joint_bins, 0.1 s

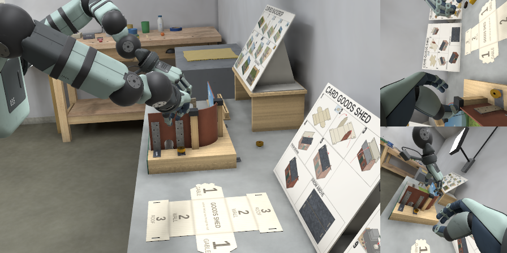R joints 133 35 15 91 -31 -35 -49, 544 -142 240, -7 44 -89, 55 77 34, 12, tips 13 27 104, 20 51 105, 5 52 105, -8 34 55. L joints 122 19 70 104 66 21 -44, 564 72 232, 28 33 -90, -86 50 -9, 39, tips 13 -13 105, 20 -65 106, 5 -65 106, -8 -34 56. Torso joints 782. Base. Camera 545 -1140 590, 4 94 -35, 100 -6 -5

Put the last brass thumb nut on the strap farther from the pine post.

127 127 129 126 128 128 129 38 128 128 128 128 128 128 128 128 128 128 128 128 127 129 128 127 127 128 126 125 128 128 128 128 128 128 128 128 128 128 128 128 128 131 130 129
